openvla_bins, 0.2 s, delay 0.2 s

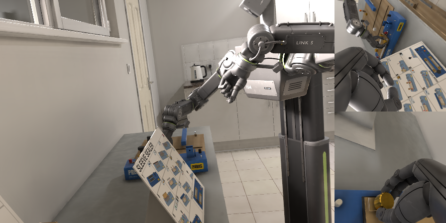R 1 198 1401, 14 97 19, -62 23 -75, 18, tips 12 23 104, 21 53 105, 5 53 105, -8 36 47, -19 35 43. L 182 -25 930, -42 91 -6, 6 -4 -100, 0, tips 15 -31 91, 16 -48 92, 6 -37 62, -8 -34 56, -18 -33 50. Base. Camera 535, -13 -98 -18

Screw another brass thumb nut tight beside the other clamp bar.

128 128 128 120 56 114 70 128 126 128 128 130 128 128 130 128 128 128 128 128 128 128 128 128 128 128 128 128 0 128 128 128 128 128 128 128 128 128 128 128 128 128 128 128 128 128 128
